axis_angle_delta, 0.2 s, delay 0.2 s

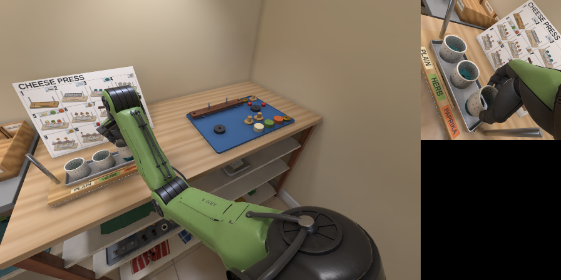R 643 -62 966, 5 -10 -99, 90 44 0, 51, tips 15 14 124, 24 79 125, 6 80 125, -10 43 56. Base. Head -38 41. Camera 116 -52 1352, 59 -46 -66, -61 -79 0

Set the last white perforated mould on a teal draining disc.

position: 0.0 0.0 -2.0; rotation: 0.52 0.41 -0.75 0.3; gripper: 3.7; thumb: 0.1 1.5 -0.2; index: -0.1 -0.8 -0.1; middle: 0.0 -0.8 -0.2; ring: 0.0 0.0 0.0
head: 0.1 0.1
